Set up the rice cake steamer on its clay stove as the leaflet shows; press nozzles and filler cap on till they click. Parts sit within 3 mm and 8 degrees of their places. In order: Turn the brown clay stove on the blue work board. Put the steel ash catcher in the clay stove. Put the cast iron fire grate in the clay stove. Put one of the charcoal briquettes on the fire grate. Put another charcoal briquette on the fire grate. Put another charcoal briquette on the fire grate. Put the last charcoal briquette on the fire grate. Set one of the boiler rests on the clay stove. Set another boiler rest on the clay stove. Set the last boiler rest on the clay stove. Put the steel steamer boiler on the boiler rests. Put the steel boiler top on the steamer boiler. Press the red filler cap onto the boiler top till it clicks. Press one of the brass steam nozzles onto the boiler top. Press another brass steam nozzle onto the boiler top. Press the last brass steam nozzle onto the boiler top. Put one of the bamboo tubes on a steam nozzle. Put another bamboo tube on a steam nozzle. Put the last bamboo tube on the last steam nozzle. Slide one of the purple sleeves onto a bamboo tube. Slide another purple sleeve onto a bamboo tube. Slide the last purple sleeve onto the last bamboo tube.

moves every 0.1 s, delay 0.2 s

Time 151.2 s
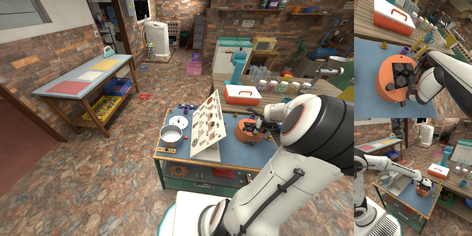C545 R636655378500600500574500567012t524542654i525590656m509562603r486557592l470555583e562538280

Rt501510497i502487495m500500495r500500496l501501496
Rr500501496
Rm500500496r500501496l501501497
Rm500500496r500501496l500501497
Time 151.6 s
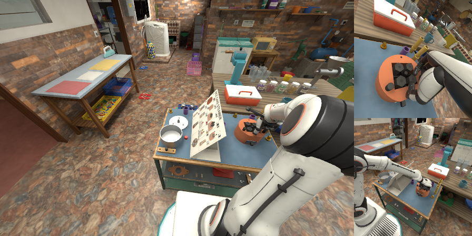C545 R636655378500600500574500567012t525543654i525589657m509562596r486558586l470557577e562538280

hold
R499499500500499500500m500501496r500501496l500501497
R500498500500497500500
R501498500500496500500
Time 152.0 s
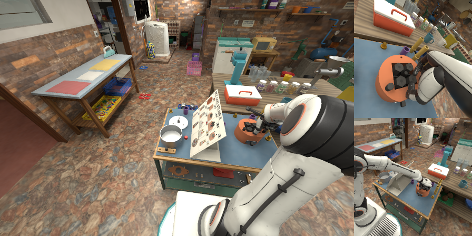C545 R636655378500600500574500567012t525542654i525589657m509562592r486558582l469558574e562538280

R501498501500495500500t500511496m500501498r499502499l500501499
R501498501500495500500
R501499501500495500500
R500501500501496500500
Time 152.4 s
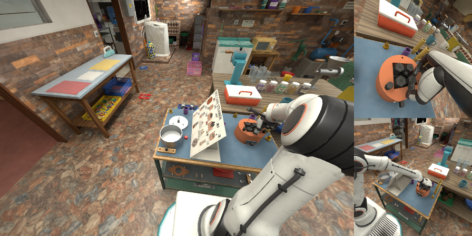C545 R637654378500600500569500572012t525542655i525589657m509564589r486560580l469559572e563538280

R499503500501497500500
hold
hold
R499503499t501508497i502491496
